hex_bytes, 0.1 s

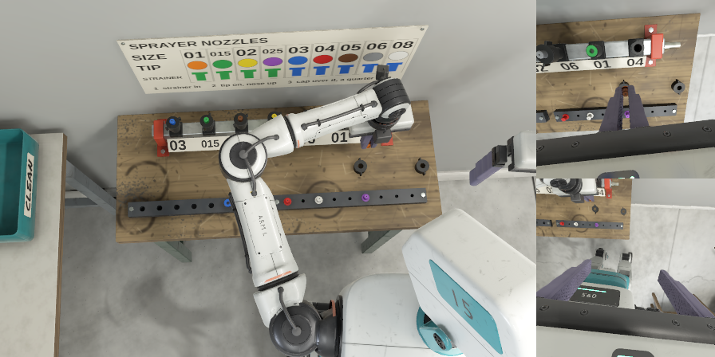R 394 905 230, 0 100 0, 100 0 -6, 128. L 220 1276 414, 0 100 -1, 99 0 13, 11. Base. Camera 1399, -1 97 25, 100 1 0

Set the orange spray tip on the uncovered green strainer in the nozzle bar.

8008008008008008000008E77777B0800800800F15800800800
